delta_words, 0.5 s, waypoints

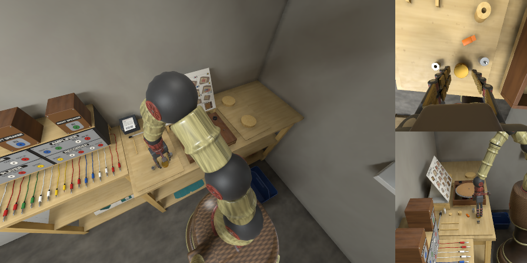R -209 840 387, 1 100 0, 81 -1 58, 58. Base. Camera 899, 0 80 60, 100 0 0

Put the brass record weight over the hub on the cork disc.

R right 1 down 25 away 2
